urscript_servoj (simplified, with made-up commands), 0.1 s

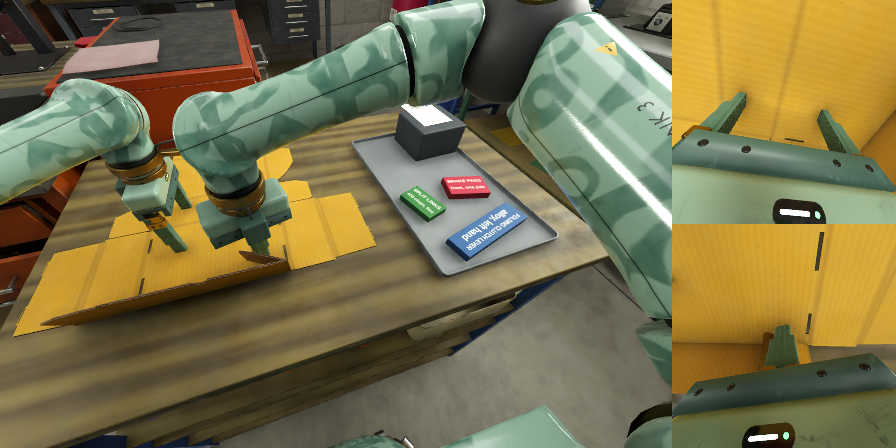R joints 124 5 -108 95 132 -87 95, 478 32 29, 0 0 -100, 25 -97 0, 0. L joints 100 33 -82 86 123 -116 2, 596 175 15, 0 0 -100, -100 0 0, 100. Torso joints 173. Base. Head -16 50. Camera 216 -22 380, 62 -18 -76, -28 -96 0
right: servoj([2.1614, 0.0902, -1.8825, 1.6534, 2.2998, -1.5131, 1.6582])
right: rq_move(255)
left: servoj([1.7515, 0.5717, -1.4252, 1.5039, 2.1452, -2.0246, 0.0287])
left: rq_move(24)
set_torso([0.173])
set_base([0.000, 0.000, 0.0000])
set_head([-0.2786, 0.8716])

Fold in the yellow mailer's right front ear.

right: servoj([2.1729, 0.0661, -1.8788, 1.6471, 2.3107, -1.5118, 1.7500])
left: servoj([1.7265, 0.5746, -1.4242, 1.5116, 2.1092, -2.0019, 0.0181])
left: rq_move(23)
set_torso([0.171])
set_head([-0.2765, 0.8725])
